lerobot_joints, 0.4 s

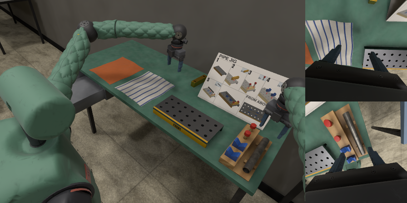R joints 116 41 -107 85 109 -92 37, 872 -262 1061, -1 0 -100, 8 -100 0, 69. L joints 120 50 -111 92 109 -92 42, 823 356 1056, -1 0 -100, 6 -100 0, 87. Torso joints 516. Base. Camera 141 -471 1665, 42 64 -64, 85 -52 4
{"right_j1.pos": 115.8, "right_j2.pos": 40.7, "right_j3.pos": -106.7, "right_j4.pos": 84.9, "right_j5.pos": 108.8, "right_j6.pos": -92.3, "right_j7.pos": 37.4, "right_grip.pos": 63, "left_j1.pos": 120.4, "left_j2.pos": 50.2, "left_j3.pos": -111.4, "left_j4.pos": 91.7, "left_j5.pos": 108.8, "left_j6.pos": -92.1, "left_j7.pos": 41.9, "left_grip.pos": 79, "t1.pos": 515.9, "forward.pos": 0.0, "left.pos": 0.0, "turn_left.pos": 0.0}

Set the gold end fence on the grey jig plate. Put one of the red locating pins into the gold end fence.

{"right_j1.pos": 112.5, "right_j2.pos": 34.1, "right_j3.pos": -106.5, "right_j4.pos": 82.4, "right_j5.pos": 108.1, "right_j6.pos": -88.7, "right_j7.pos": 38.9, "right_grip.pos": 51, "left_j1.pos": 115.0, "left_j2.pos": 41.8, "left_j3.pos": -111.8, "left_j4.pos": 76.3, "left_j5.pos": 108.5, "left_j6.pos": -89.6, "left_j7.pos": 36.9, "left_grip.pos": 69, "t1.pos": 515.8, "forward.pos": 0.1, "left.pos": 0.1, "turn_left.pos": 0.0}
